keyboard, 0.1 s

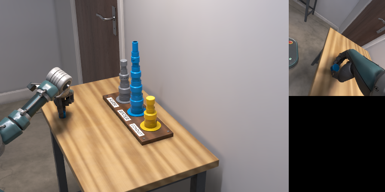R -344 774 1325, 0 100 0, -18 0 98, 22, tips 15 28 124, 24 65 125, 6 66 125, -10 40 65, -21 39 59. Base. Camera 796, -1 47 88, 100 1 0

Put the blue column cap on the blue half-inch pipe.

> x16 thumb 1 12 -4 index 0 -6 -3 middle 0 -5 -3 ring 0 1 -3 little -1 0 -2
